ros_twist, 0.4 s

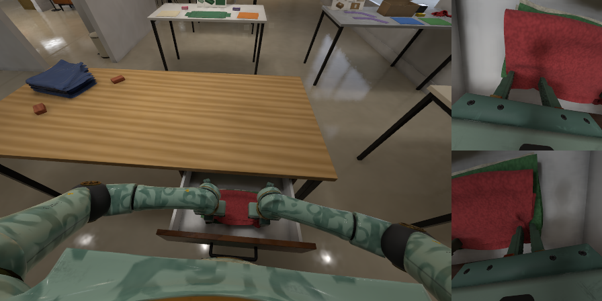R 317 -114 730, 7 1 -100, 2 -100 -1, 14. L 314 76 726, 6 -3 -100, 0 -100 3, 50. Base. Camera 122 7 1421, 60 5 -80, 8 -100 0

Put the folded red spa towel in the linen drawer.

right_twist: {linear: {x: 0.002, y: -0.019, z: 0.015}, angular: {x: -0.01, y: 0.00, z: 0.00}}
right_gripper: {position: 0.041}
left_twist: {linear: {x: 0.000, y: 0.000, z: 0.000}, angular: {x: 0.00, y: 0.00, z: 0.00}}
left_gripper: {position: 0.050}
cmd_vel: {linear: {x: 0.000, y: 0.000}, angular: {z: 0.000}}
